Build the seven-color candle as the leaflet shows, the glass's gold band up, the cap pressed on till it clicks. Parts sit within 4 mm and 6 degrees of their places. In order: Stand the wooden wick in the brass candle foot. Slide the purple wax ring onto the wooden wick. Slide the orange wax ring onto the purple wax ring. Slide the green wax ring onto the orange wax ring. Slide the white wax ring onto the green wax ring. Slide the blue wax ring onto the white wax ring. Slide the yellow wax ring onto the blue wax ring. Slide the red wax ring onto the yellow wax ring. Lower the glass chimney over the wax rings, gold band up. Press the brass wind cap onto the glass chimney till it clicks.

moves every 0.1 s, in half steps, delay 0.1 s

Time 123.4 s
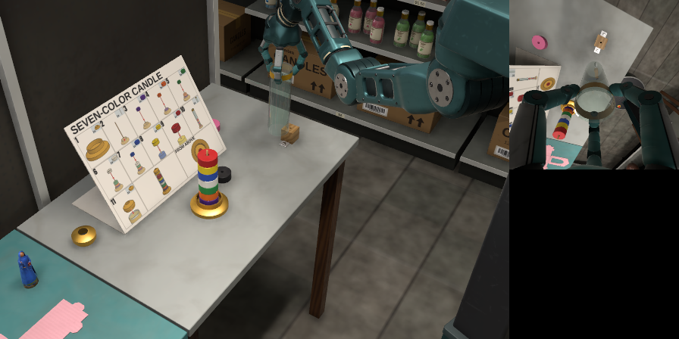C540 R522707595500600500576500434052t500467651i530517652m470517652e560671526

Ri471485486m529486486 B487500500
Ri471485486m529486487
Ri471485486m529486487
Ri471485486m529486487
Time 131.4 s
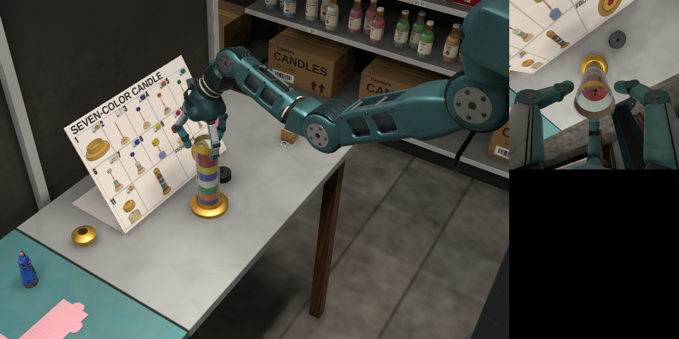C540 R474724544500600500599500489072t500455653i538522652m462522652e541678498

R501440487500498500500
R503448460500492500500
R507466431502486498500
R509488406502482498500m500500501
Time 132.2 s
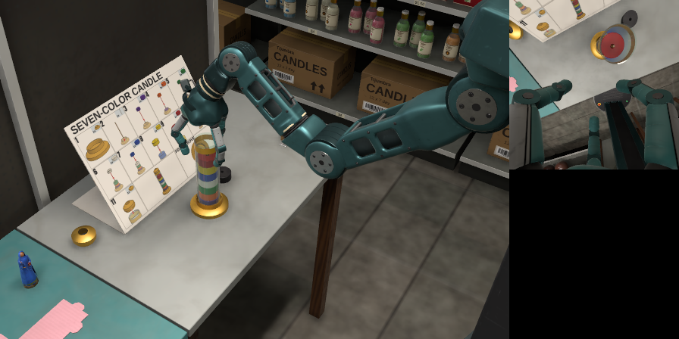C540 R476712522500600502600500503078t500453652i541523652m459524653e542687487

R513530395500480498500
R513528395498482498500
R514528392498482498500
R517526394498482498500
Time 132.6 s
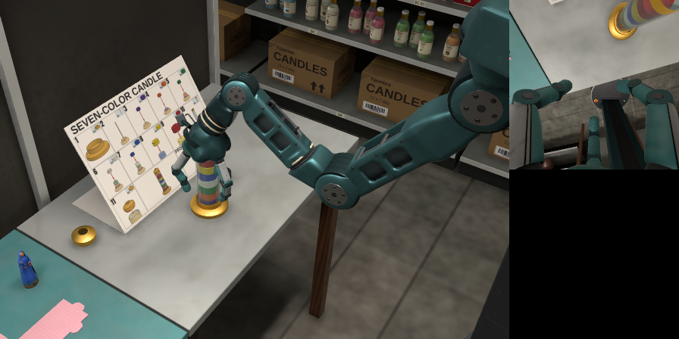C540 R479719497501600502598499518077t500453652i541523652m459523653e547696475

R519526393498482500500
R519526395498482500500
R521528395498482500500
R521526395498482500500
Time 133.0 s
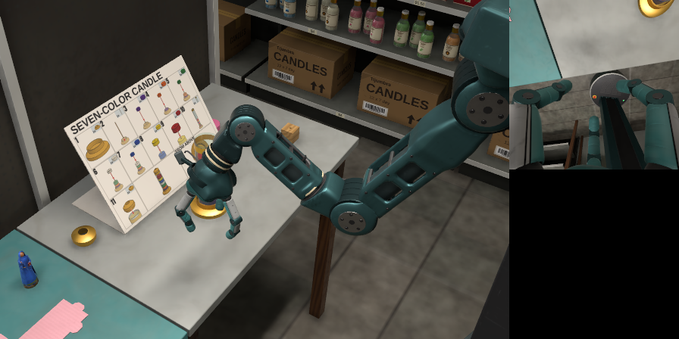C540 R483724474500600501595499531077t500453652i541523652m459523653e553702464

R522524397498480500500
R521522405498482500500
R520520416498486500500
R517516432500488500500
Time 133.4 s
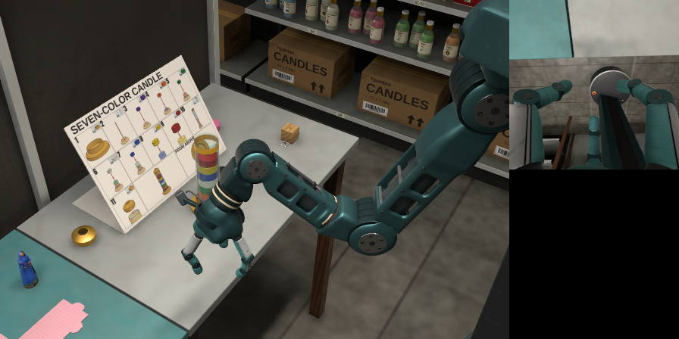C540 R487730452500600501590500544077t500453652i541523652m459523653e559706455

R513510450498490500500
R506506474
hold
hold
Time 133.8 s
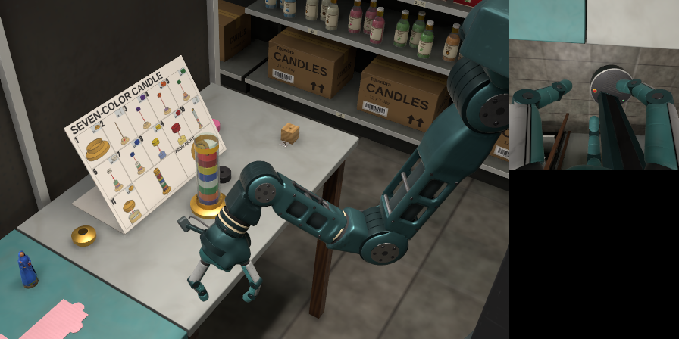C540 R490732441500600500587500550077t500453652i541523652m459523653e563708452

hold
hold
hold
B505500500
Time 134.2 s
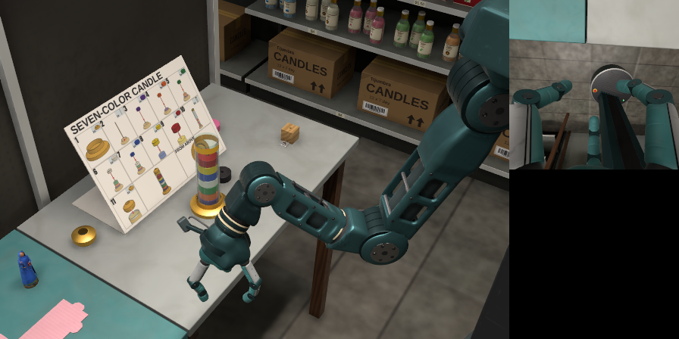C540 R490732441500600500587500550077t500453652i541523652m459523653e563708452

B513500500
R498500502 B523500500
B532500500
B542500501
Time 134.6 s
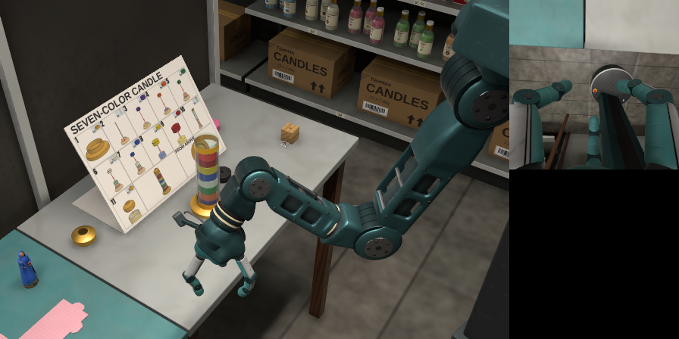C540 R486732446499600500587500550077t500453652i541523652m459523653e559708456

B549500501
B556500501
B561500500
B566500500
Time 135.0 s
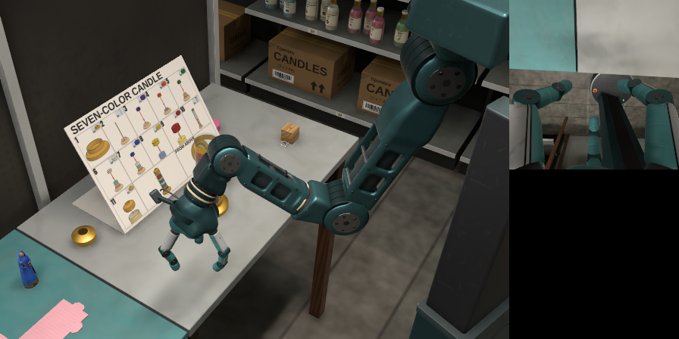C540 R472732463500600500587500550077t500453652i541523652m459523653e547708471

B569500501
B572500501
B572500501
B570500501
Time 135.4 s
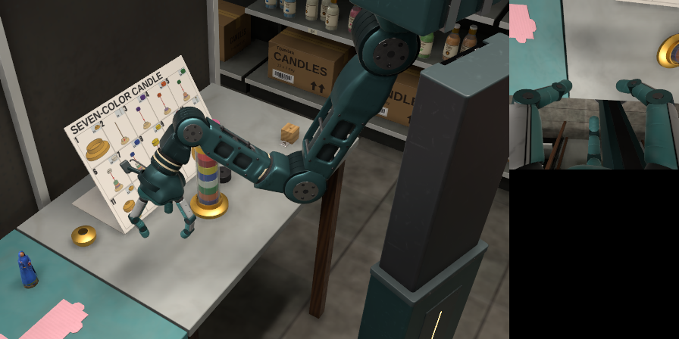C540 R454732486500600500587500550077t500453652i541523652m459523653e529708493

B568500501
B565500501
B560500500
B554500500
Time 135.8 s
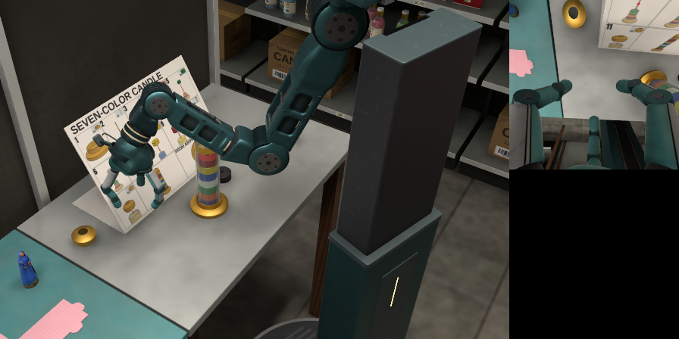C540 R436732507500600500587500550077t500453652i541523652m459523653e511708516

B546500500
B538500501
B529500501
B520500500
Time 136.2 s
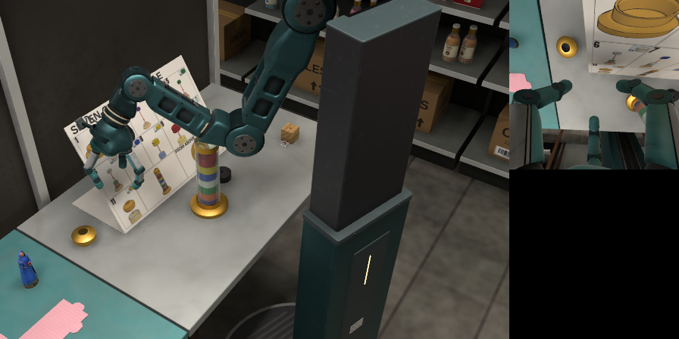C540 R424732522500600500586500550077t500453652i541523652m459523653e498708531

B511500500
hold
hold
hold
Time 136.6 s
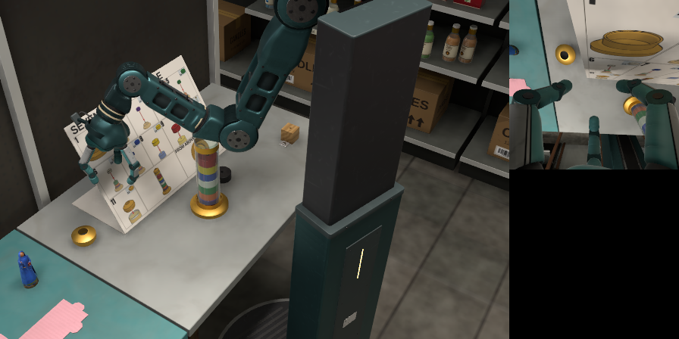C540 R421732525500600500586500550077t500453652i541523652m459523653e494708536

hold
hold
R498500498
R495502485500496500500
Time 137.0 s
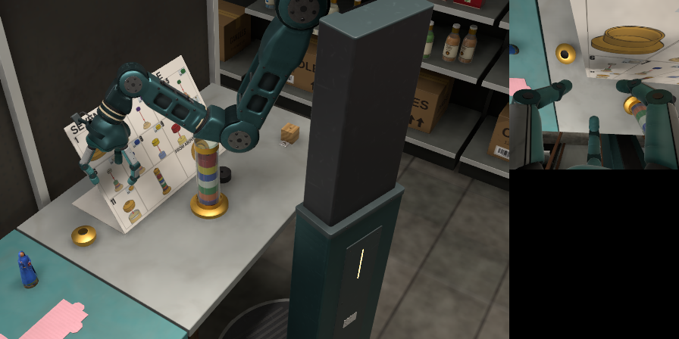C540 R422732525500600500586500550077t500453652i541523652m459523653e494708536

R490504465502492500500
R481512445502488500500
R468524431502484500500
R457536428500480500500
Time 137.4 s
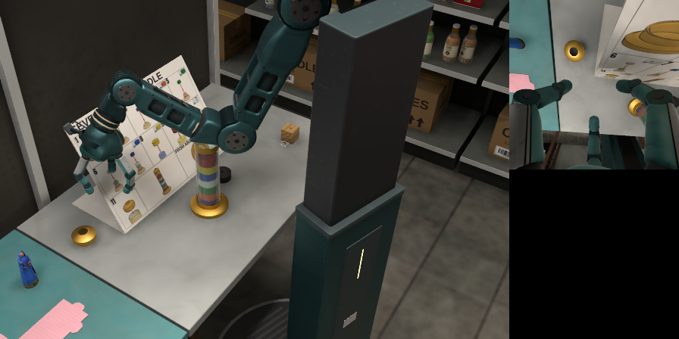C540 R420733518500600501584500555077t500453652i541523652m459523653e492707533

R446544432500478500500
R437550447500478500500
R432550462500482502500
R440546479498486502500
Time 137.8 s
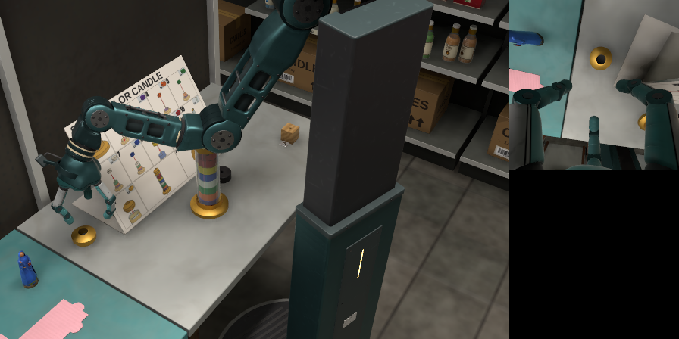C540 R407744503501600502573498568077t500453652i541523652m459523653e483702528

R452544495498488502500
R469546517498492502500
R486548538497494503500
R499548549
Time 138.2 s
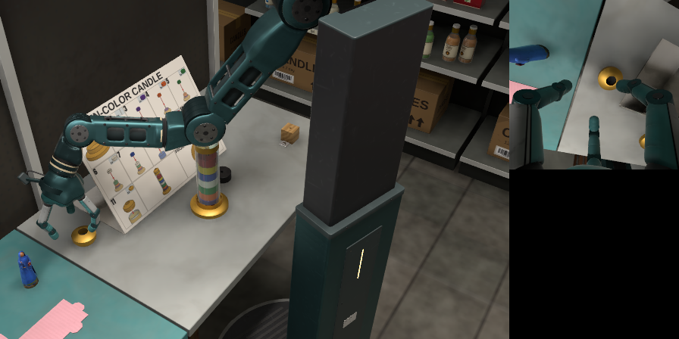C540 R398754504500600502568498573077t500453652i541523652m459523653e475697527

R507542548
R508534535498500500500
R507524521
R504514509
